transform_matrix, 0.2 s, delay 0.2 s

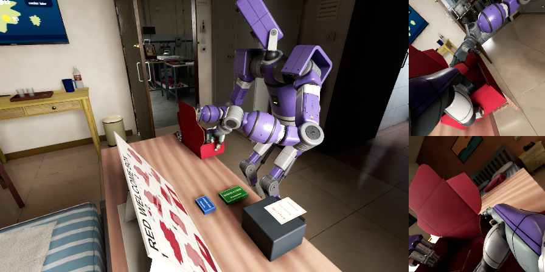R 514 -90 804, 0 97 -23, 100 0 0, 96, tips 15 -26 115, 21 120 116, 5 120 117, -13 120 113. L 493 96 799, 11 -7 -99, -9 99 -8, 7, tips 16 -38 122, 23 -60 124, 10 -60 124, -10 -41 59. Base. Camera 906 816 1254, -41 -81 -43, -89 46 -2
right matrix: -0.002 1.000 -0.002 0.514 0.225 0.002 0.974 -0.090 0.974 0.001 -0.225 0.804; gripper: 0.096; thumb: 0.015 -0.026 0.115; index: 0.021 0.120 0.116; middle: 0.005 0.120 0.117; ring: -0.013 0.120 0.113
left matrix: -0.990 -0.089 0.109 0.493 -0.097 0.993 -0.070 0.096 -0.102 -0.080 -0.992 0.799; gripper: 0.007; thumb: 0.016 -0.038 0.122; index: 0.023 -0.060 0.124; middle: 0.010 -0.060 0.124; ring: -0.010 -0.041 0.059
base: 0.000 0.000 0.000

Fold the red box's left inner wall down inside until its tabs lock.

right matrix: -0.002 1.000 -0.003 0.514 0.225 0.003 0.974 -0.089 0.974 0.002 -0.225 0.804; thumb: 0.016 -0.025 0.115; index: 0.021 0.117 0.117
left matrix: -0.990 -0.090 0.112 0.493 -0.102 0.988 -0.113 0.097 -0.100 -0.123 -0.987 0.799; gripper: 0.000; thumb: 0.020 -0.072 0.103; index: 0.020 -0.043 0.117; middle: 0.005 -0.041 0.113; ring: -0.011 -0.043 0.056
